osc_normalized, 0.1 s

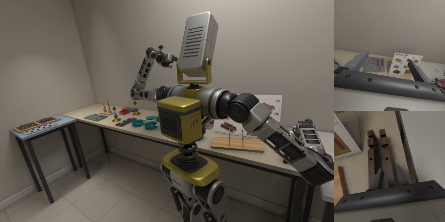R 509 -311 49, 60 17 -78, 28 -96 0, 34. L 298 384 525, 90 -4 -43, 4 -98 18, 110. Base. Camera -535 -520 592, 58 75 -31, 76 -64 -11

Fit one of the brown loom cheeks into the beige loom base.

[0.000, 0.000, -0.013, 0.000, 0.000, 0.000, 0.38, 0.000, 0.000, 0.000, 0.000, 0.000, 0.000, -1.00, 0.000, 0.000, 0.000]
